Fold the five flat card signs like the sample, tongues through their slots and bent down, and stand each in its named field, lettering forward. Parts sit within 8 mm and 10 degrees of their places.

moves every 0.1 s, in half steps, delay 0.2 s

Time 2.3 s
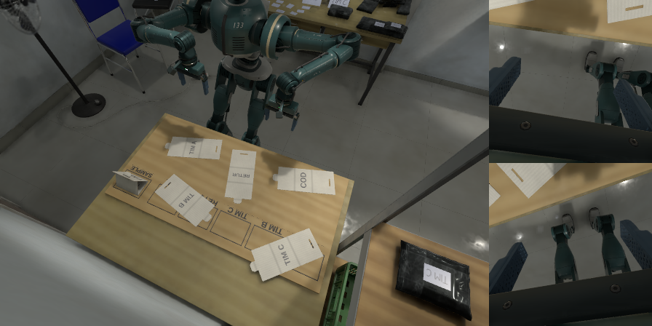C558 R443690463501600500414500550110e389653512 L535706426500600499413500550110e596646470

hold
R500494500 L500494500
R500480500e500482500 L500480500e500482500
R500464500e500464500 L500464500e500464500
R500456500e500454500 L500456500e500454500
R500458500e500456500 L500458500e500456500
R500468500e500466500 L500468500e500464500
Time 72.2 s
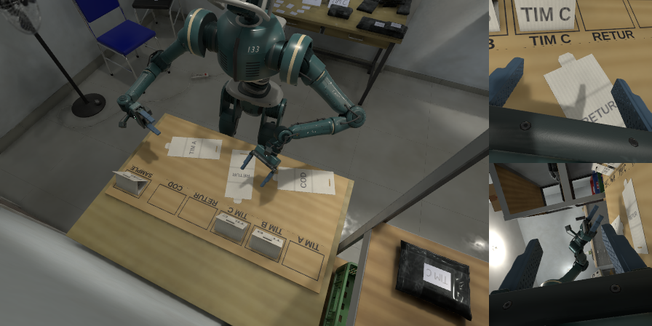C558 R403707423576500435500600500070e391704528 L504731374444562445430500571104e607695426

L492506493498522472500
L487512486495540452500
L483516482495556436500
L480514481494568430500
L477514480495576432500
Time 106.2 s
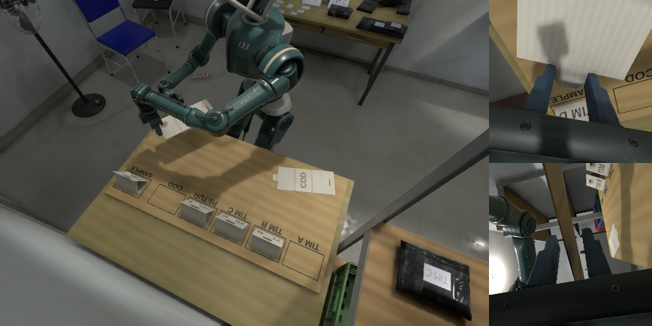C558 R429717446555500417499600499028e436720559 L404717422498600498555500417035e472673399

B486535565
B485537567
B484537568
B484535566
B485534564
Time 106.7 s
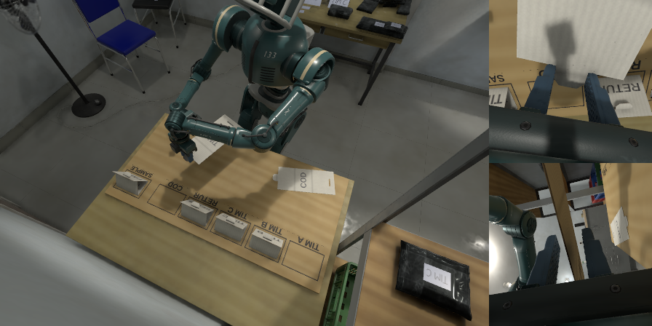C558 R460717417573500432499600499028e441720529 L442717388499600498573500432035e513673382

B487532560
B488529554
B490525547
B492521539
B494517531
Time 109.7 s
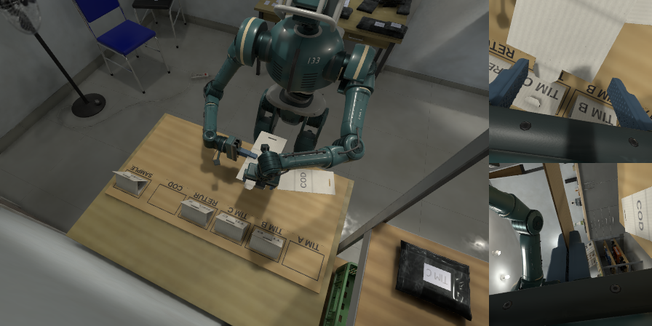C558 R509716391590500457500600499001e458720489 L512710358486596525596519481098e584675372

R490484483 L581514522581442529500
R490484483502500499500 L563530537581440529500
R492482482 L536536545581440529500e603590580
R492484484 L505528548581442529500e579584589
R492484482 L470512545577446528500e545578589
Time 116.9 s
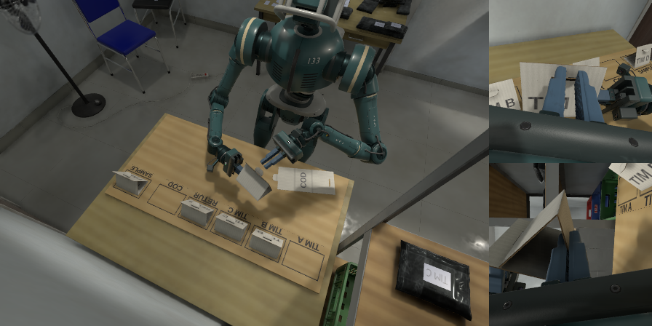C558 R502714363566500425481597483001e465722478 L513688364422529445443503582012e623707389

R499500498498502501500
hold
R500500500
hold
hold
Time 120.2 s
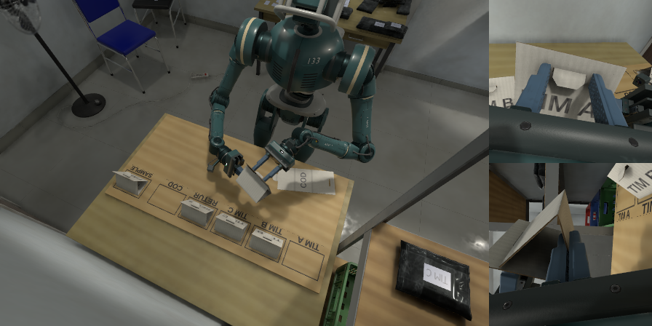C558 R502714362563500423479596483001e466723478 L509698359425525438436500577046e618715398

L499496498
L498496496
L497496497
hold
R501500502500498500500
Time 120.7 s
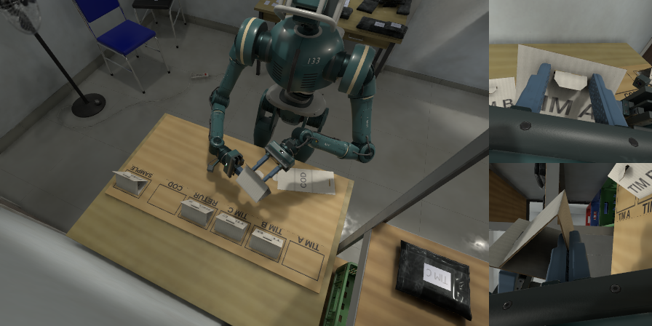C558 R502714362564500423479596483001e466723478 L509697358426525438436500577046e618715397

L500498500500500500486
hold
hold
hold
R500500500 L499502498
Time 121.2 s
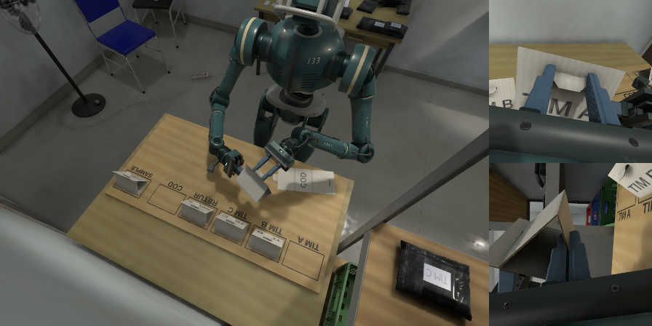C558 R502714362564500423480596483001e466723478 L508697358426525438436500577035e617715397

L499502498500500500496
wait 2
R501500502500500500521
hold
R500500500
hold
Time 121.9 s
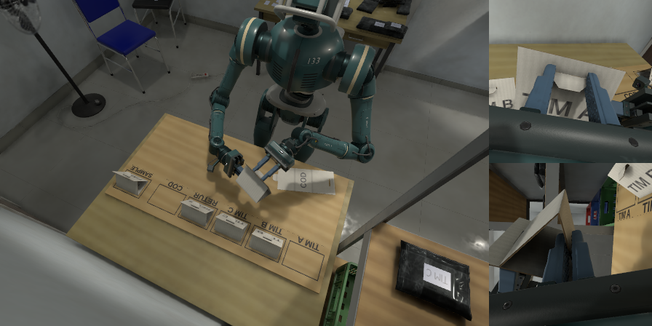C558 R502714362564500423479596483010e466723478 L508697358426525438436500577035e617715397

hold
hold
R494500505
R485500516
R469500534
R454500554 L502500499
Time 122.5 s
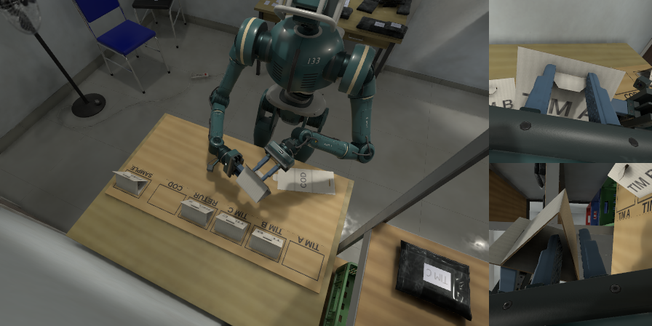C558 R501714362564500423479596483022e466723479 L508697358426525438436500577035e617715397

R439498568501498497540 L513502490500496500500
R428496577505494496540e463480568 L530508475503492497500e524488495
R419490582509492491540e456470567 L552514456506488495500
R412484582512488488536 L575518434508482494500
R409482584515486484500 L590522423511478491500
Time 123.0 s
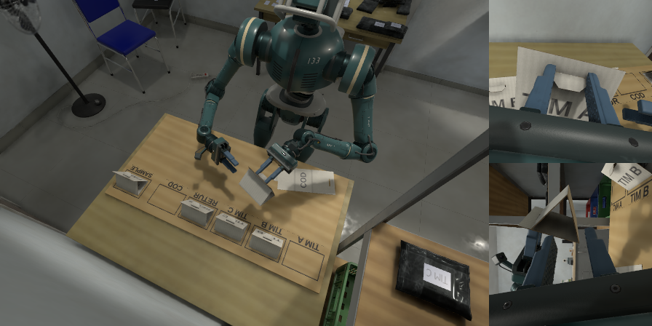C558 R486713379566501425482597485039e460721493 L513698354428527436433499574035e620714397

R405480586515486484500 L597522418511476491500
R412480580515486484500 L598524417511476491500
R424482568511488486500 L597524418511476491500e550466494
R444486550508490490500 L598524415513476490500e545464492
R469494528506494493500 L595524419511476491500e539468493
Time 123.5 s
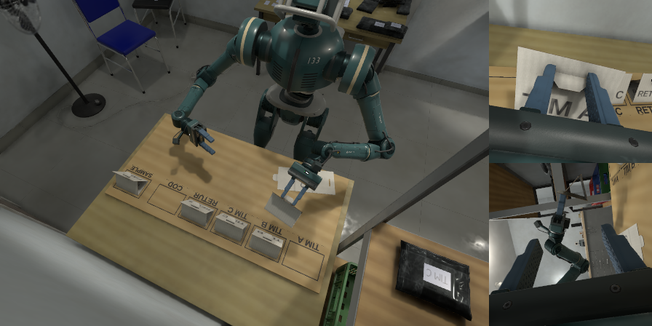C558 R463708401574501433496600497070e450711507 L537704334445539426420499559035e634708396

R485498511 L585530421510478493500
L565540426508482494500
L537554432506488495500
L506572442
R500500500 L486582447
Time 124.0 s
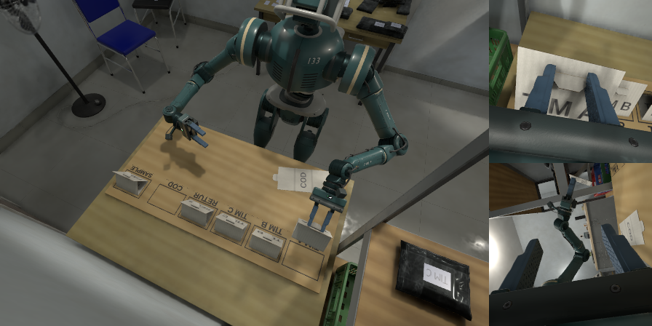C558 R457707406576500435500600500070e447708510 L558712313462549422410500543035e642701394

L477584449
L478578457
L482564471
L488550484
L492536493
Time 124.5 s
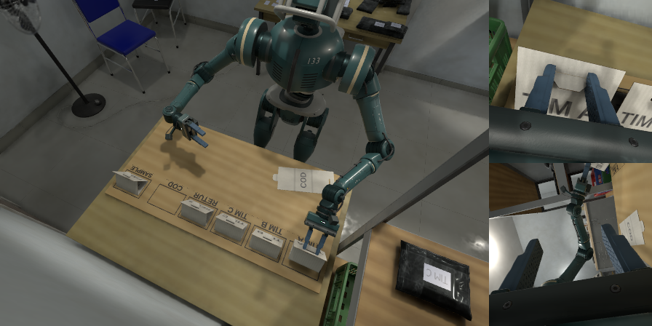C558 R457707406576500435500600500070e447708510 L555733299464550422409500542035e632706393

L497524499
L498514501
L500508500
hold
hold
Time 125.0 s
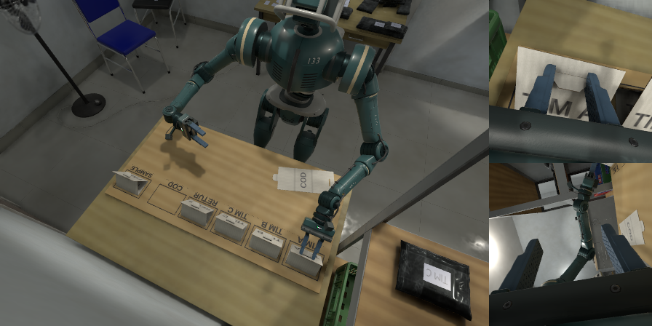C558 R457707406576500435500600500070e447708510 L554740297463550422409500542035e628709394

L500502500500498500515
hold
hold
L500500500
L502498504
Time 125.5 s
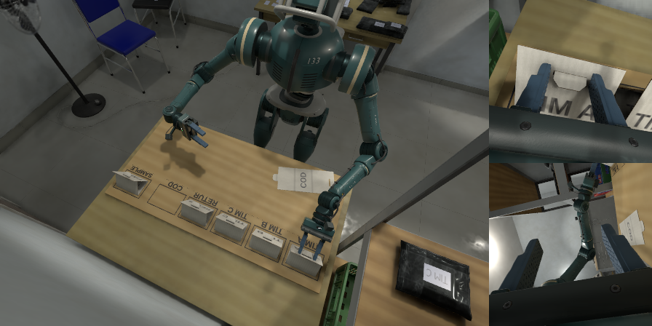C558 R457707406576500435500600500070e447708510 L554741297464550421409499541050e627710394

L506492513
L510484526501502497540
L515478542501502497540e542490514
L515474561502506499540
L513478582504510498539
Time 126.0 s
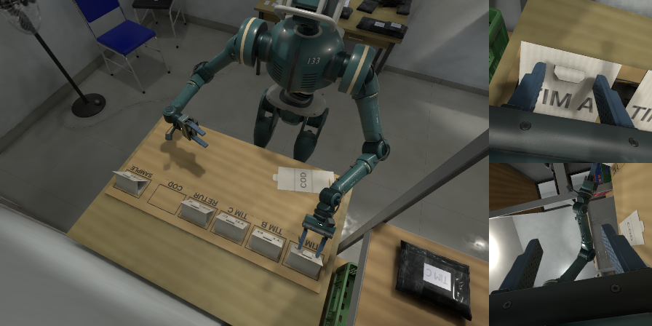C558 R457707406576500435500600500070e447708510 L555738301464551422409500542061e630709395

L508482598505516497500
L501486612507522497500
L499488622508524494500
L500490623508524494500
L498492620509524496500e556458521
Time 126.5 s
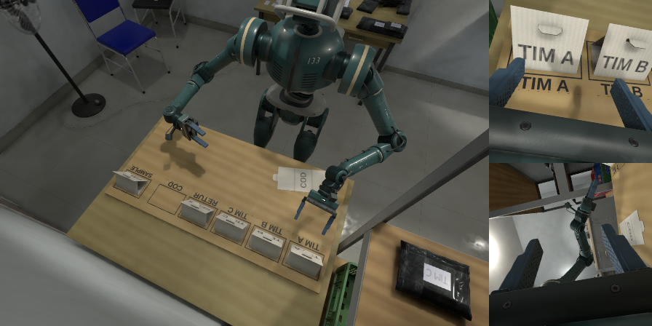C558 R457707406576500435500600500070e447708510 L558733326455555429416501554104e646705402

L498492611507524497500
L499494593506520495500
L500496566505514497500
L500498538504508498500
hold
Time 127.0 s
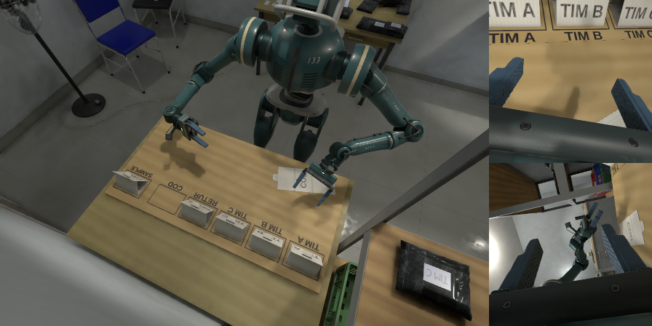C558 R457707406576500435500600500070e447708510 L558731355446561442428501569104e659696408

L499500503
hold
hold
R518510496500496520534 L502498499512500503466
R538520491501494541500 L504492500528500504500
R561530485501488565500 L510486498545500508500e512442464
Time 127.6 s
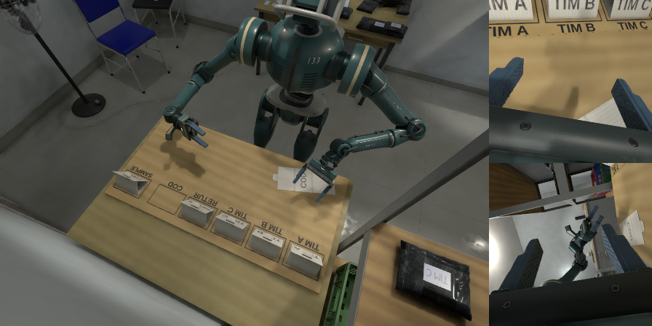C558 R457707406576500435500600500070e447708510 L558731358445562444429500571104e661694408

R578540482502482585500 L515480500557500509500
R594548479499472597500 L518472496561496514500
R602550477495462599500 L518466496561494518500
R605548476493454594500 L515462495562494529500
R605546476493448585500 L514458496558494539500
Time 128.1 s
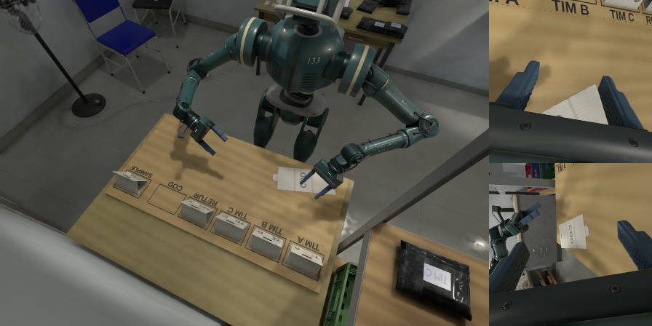C558 R474716403570548447441581496104e439700506 L561727357440575472430467563070e663681401

R602540477493444571500 L509456496556496554500e511514524
R592534480493444556500 L506454495554498565500e496562535
R590534481494442549500 L508454494552502571500
R600538478496436548500 L508454494550504576500
R605540478499430547500 L509458496543506568500
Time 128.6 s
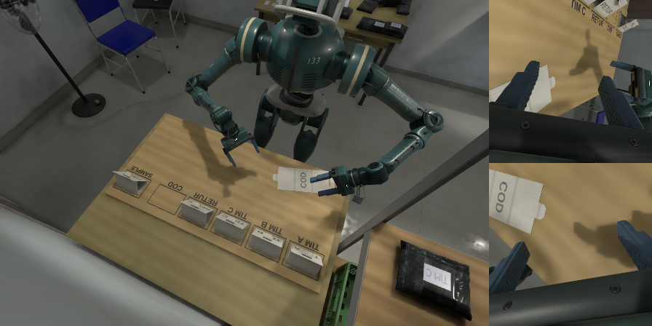C558 R501728397540586468414523454104e442703475 L564716356414551506453417530070e666682405

R604544481505424544500 L505474497528504547500
R590546485510424541500 L503488501513502523500
R564550490514430540500 L499496503506502508500e487518506
R535550495512442532500
R513542499509462520500
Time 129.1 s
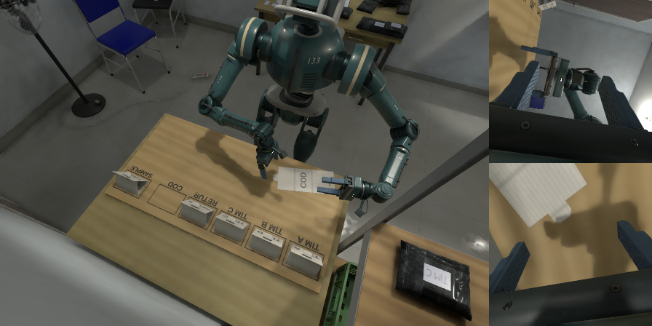C558 R526740391516598490458497409104e462700443 L566707355402501517499400501070e658699410

R503528501505482511500
R499514503502494504500
hold
hold
hold
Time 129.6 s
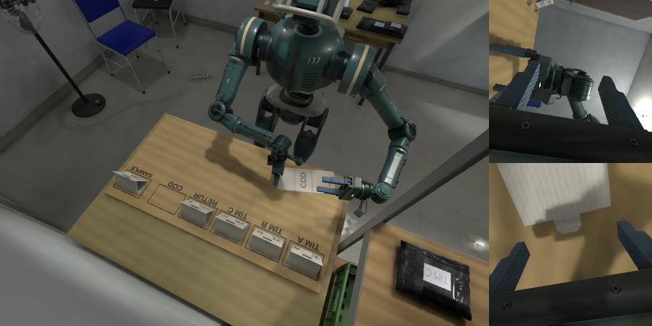C558 R531749390500600500488500401104e472698435 L566707355402500518500400500070e657701411

R500508500501500502460
R500520500501500502460
R501530502502500504460
R501534502503498505460
R501532502502498504463
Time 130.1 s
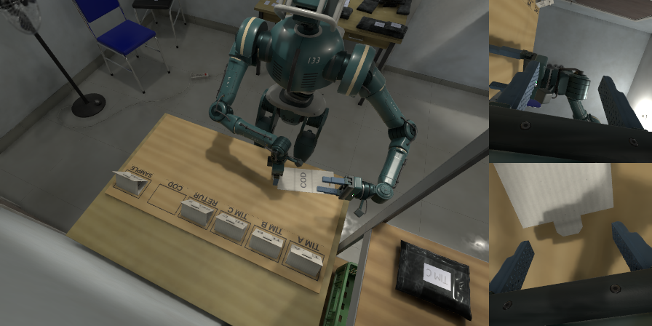C558 R531752390499600501488500401088e472698435 L566707355402500518500400500070e657701411

R503528501501500502500
R503520501
R502512499
R504508498
R508508498
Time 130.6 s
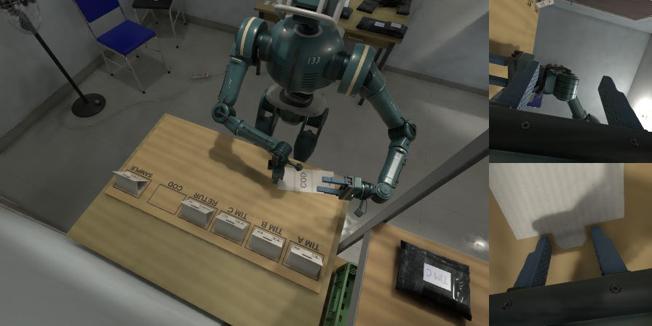C558 R531759391496600502489501401046e475700436 L566707355402500518500400500070e657701411

R509508500500500500487
hold
hold
hold
hold
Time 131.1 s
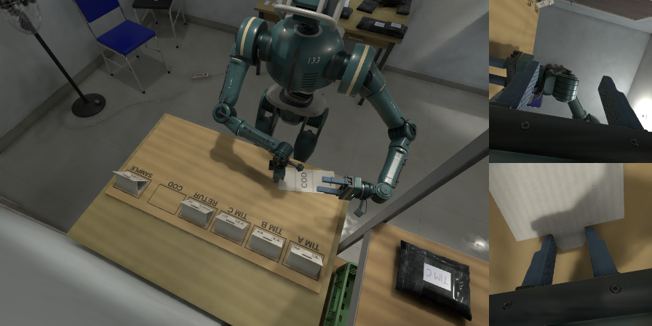C558 R532759390496600502489501401036e476701435 L566707355402500518500400500070e657701411

hold
R500496500
R498480501
R486456504
R467444511500498500500
R435448521500494500500
R409460531500490500500
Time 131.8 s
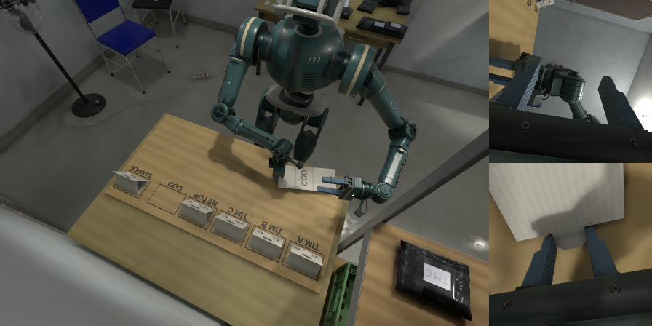C558 R530753391496600502489501401036e474699435 L566707355402500518500400500070e657701411

R388470538500490500500
R382474539502488499500
R390464529502482499500
R409450509500476500500 L498502501
R444430479500462500500 L487506510500502500500
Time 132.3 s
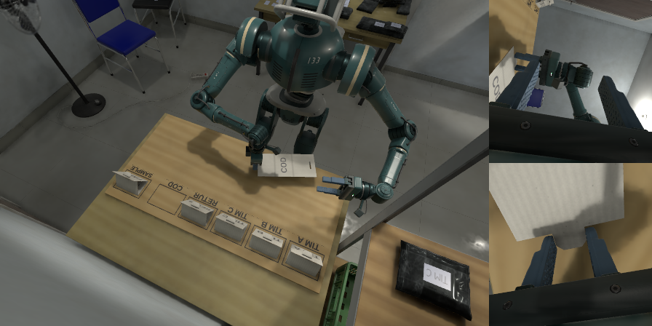C558 R504743400497600501499501400036e452694447 L566707355402500518500400500070e657701411

R474416448500448500500 L471514524500508500500
R500420419500432500500 L446524545500514500500
R515436398501422502500 L425532561500518500500
R524454385498414501500 L410536572498522501500
R530470383498412501500 L406538574498524501500e448536487
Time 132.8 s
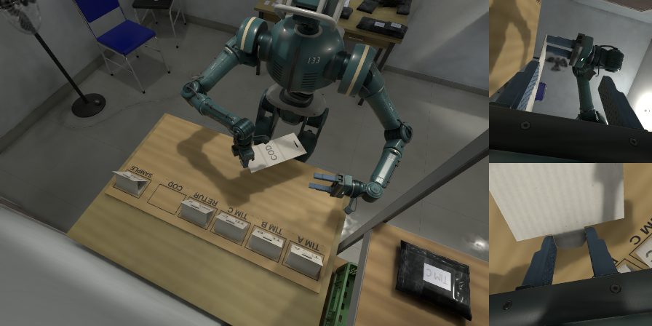C558 R495724388498600500543501410036e445681445 L558711362403500525500400500070e654703410

R526482400498424501500 L406532572500520500500e447532485
R522486424496442502500 L405524566500516500500
R513494457496468502500 L411510554
R506498480498486501500 L419498544499504498460
L441494529499502498460
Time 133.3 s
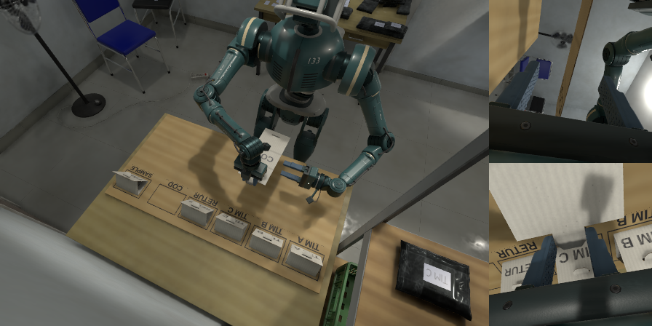C558 R501717363499600498589500455036e462670428 L532719381409499542501400500070e640713408

L464492517500500500460
L484496508
hold
hold
hold
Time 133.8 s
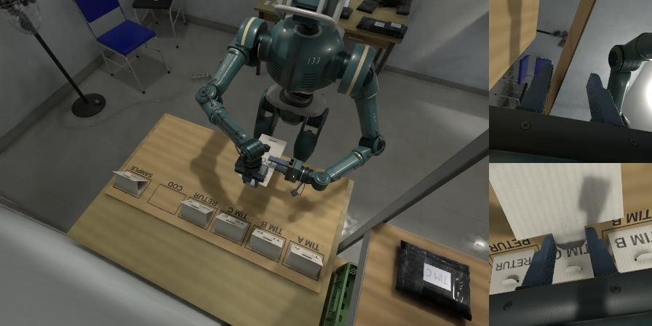C558 R501717362499600498591500458036e464670426 L521717387410500543500400501036e632717407

hold
hold
hold
L500500500500500500472
hold
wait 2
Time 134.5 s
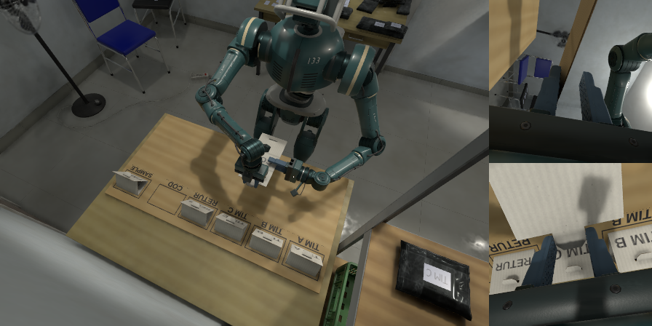C558 R501717362499600498591500458036e464670426 L521717387410500543500400501019e632717407

hold
hold
R500500500500500500512
hold
hold
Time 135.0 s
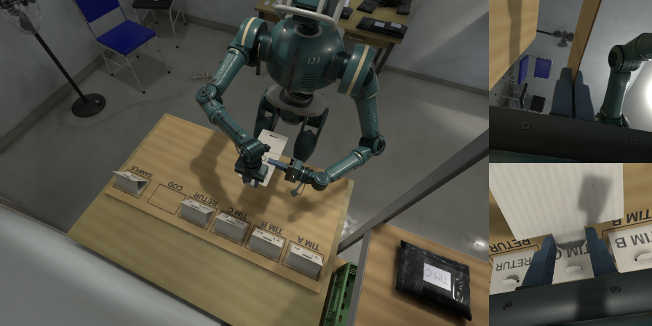C558 R501717362499600498591500458036e464670426 L521717387410500543500400501001e632717407

hold
R500498500500500500540
R496488500500502496540
R488476503504508489540
R473470517510520473540 L498496496
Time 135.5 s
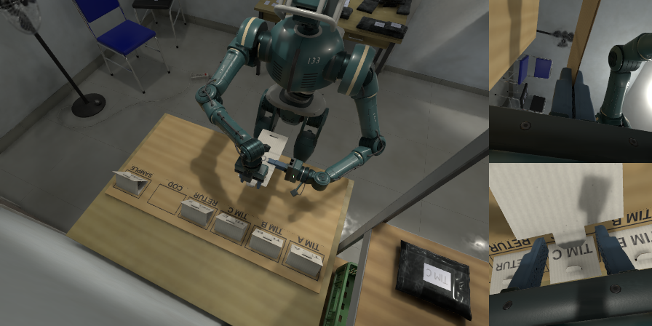C558 R501717362499600498591500458061e464670426 L521717387410500543500400501001e632717407

R457468535518532457536 L496492491
R439476554524544438500 L494488487
R432486567527554426500 L491486486
R439500574529558420500e423566606 L492486484
R455512574531558420500e439572616 L492484482
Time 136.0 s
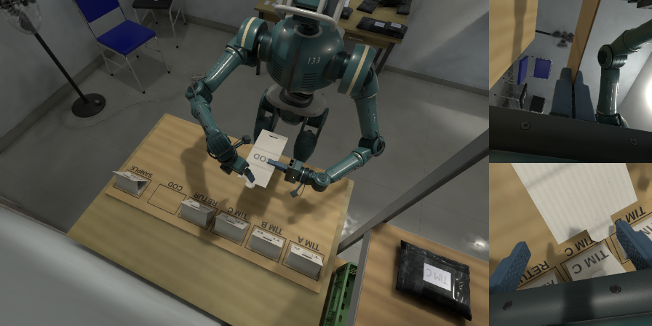C558 R491710371537593506570476433106e453673435 L520715385410500543500400501001e631716406

R481528568531558420500 L492484482
R506538561529556419500 L492484482
R531532543529558419500 L492484482
R549518519529558420500 L492484482
R567498489527550430500e535566566 L492484484502500499500
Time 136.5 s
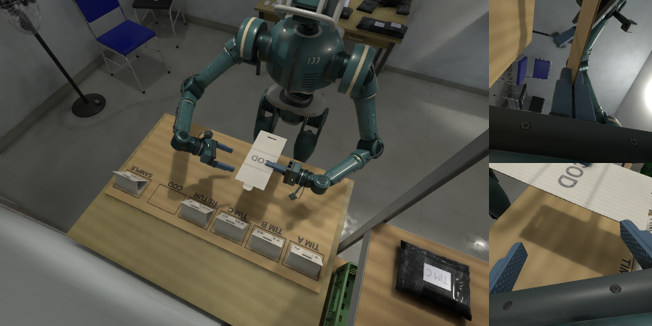C558 R485715388590543488502470405110e439694466 L518711380410500543500400501001e628715402

R580486468522540443500e541554532 L494484483
R578476460514524463500e538538502 L495488485
R567472463505512482500e527522483 L495492489
R547466474e510506480
R527460487499502498500e496494486 L499498498
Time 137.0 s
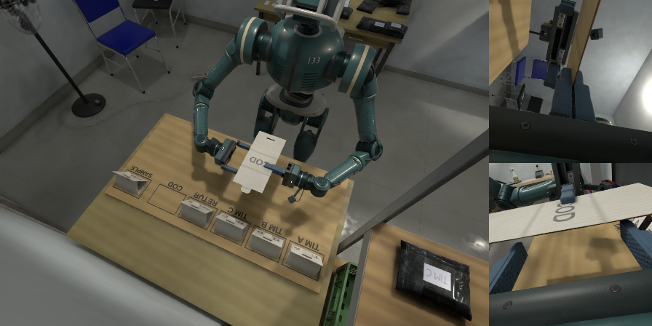C558 R503712383591501459459499409110e448710481 L516707376410500543500400500001e626714398

R513452499e489486494
R510446507
R509444514
R508452518499498498490
R508462518500498500460
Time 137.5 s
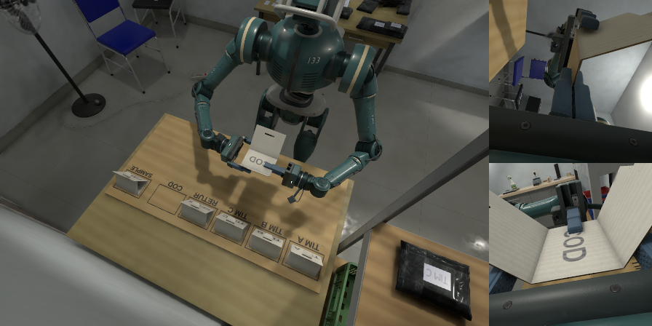C558 R509702381590500457457500410110e447709478 L516706375410498543502400499001e625713398

R507470515500500500460
R504480509500500500490
R503488505499500498460
R501494502500500500490
R501500502500500500490
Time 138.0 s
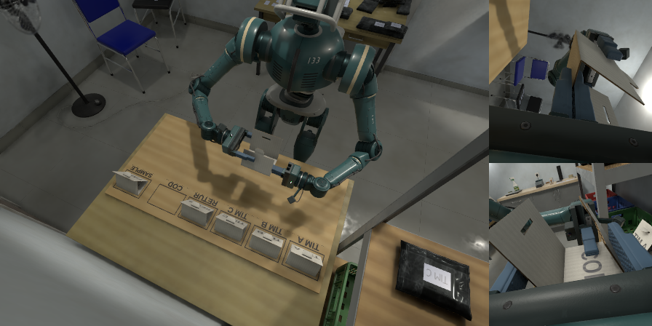C558 R511694385591500458458500409087e444706480 L516707375410500543500400500001e625713398

R500502500500500500472
hold
hold
hold
R498500501500500500497
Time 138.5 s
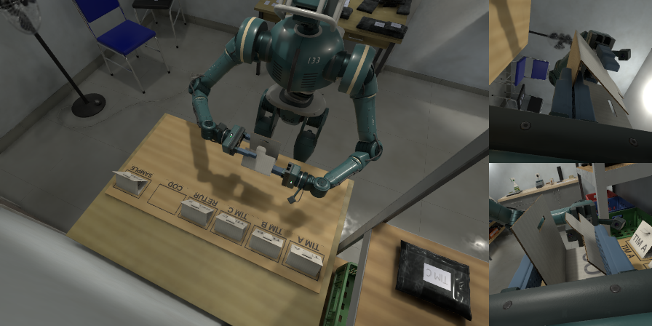C558 R511693385591500458458500409051e444706480 L516707375410500543500400500001e625713398

R498500501500500500490
hold
R500500500500500500510
hold
hold
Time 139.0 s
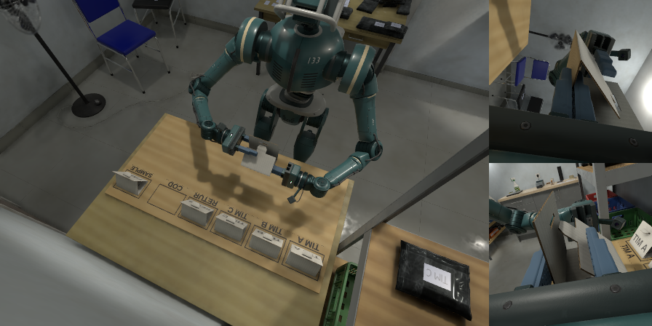C558 R511693385591500458458500409037e444706480 L516707375410500543500400500001e625713398

hold
R498502501500500500497
R498504501500500500490
R497502499
R497500493500502500497
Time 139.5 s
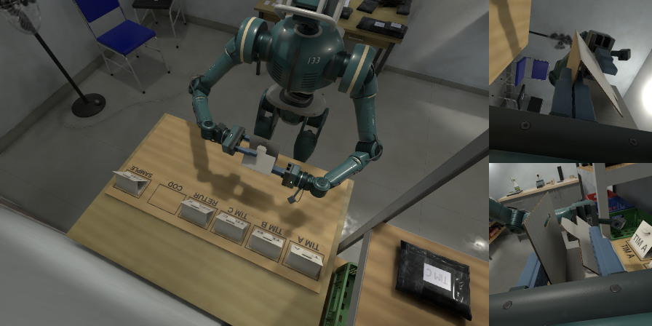C558 R511693385591500458458500409039e444706480 L516707375410500543500400500001e625713398

R495500489
R494500487
R494500487
R495500489
hold
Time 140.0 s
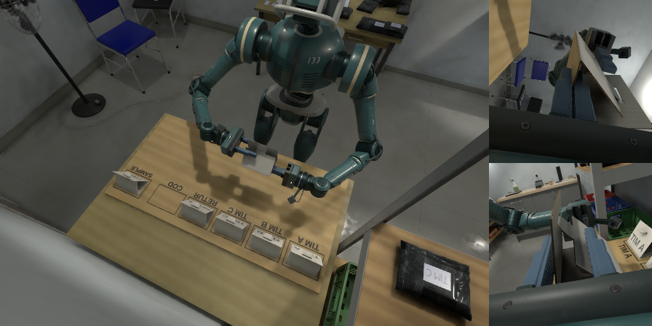C558 R510694383591500458458500409034e444706479 L516707375409500542499400500001e625713398

R499500498500500500503
hold
hold
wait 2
R498500496
R497500495
